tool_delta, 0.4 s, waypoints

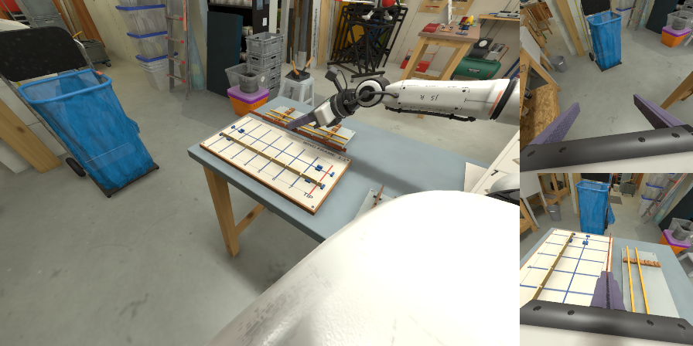R 109 353 582, -59 63 49, 64 -1 77, 3. L -559 265 5, -38 67 63, 86 0 52, 128. Base. Head -38 45. Camera 401, 0 71 70, 100 0 0

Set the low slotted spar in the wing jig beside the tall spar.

R497420502501500500497 L500500500 B500500500
